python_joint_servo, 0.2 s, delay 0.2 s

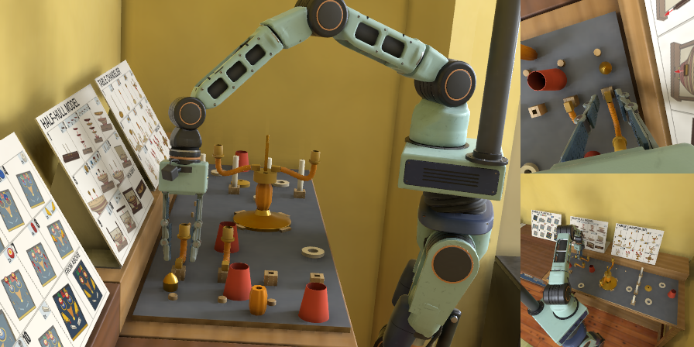R joints -37 62 3 69 8 46 107, 505 427 871, -5 15 -99, 96 27 0, 38. Torso joints 440. Base. Camera 8 1759 1418, 24 -94 -26, -96 -26 6
arm.servo_j([-0.641, 1.087, 0.049, 1.201, 0.145, 0.802, 1.862])
arm.gripper.move(0.038)
torso.move(0.440)
base.move(0.000, 0.000, 0.000)

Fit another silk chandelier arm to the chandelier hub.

arm.servo_j([-0.640, 1.107, 0.049, 1.196, 0.147, 0.787, 1.858])
